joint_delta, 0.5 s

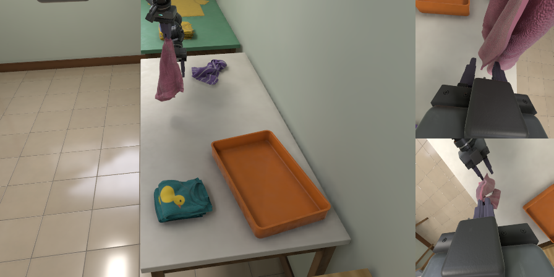R joints 92 36 -99 130 -69 -10 117, 353 -68 411, 9 24 -97, 91 -42 -2, 3. L joints 39 36 -80 88 -35 6 29, 391 0 193, -2 -78 -63, -100 2 0, 39. Torso joints 659. Base. Camera 310 -1389 933, 12 77 -63, 99 -16 0

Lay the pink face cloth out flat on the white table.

R500500500500500500499499 L501492497486499513491492 B500500500
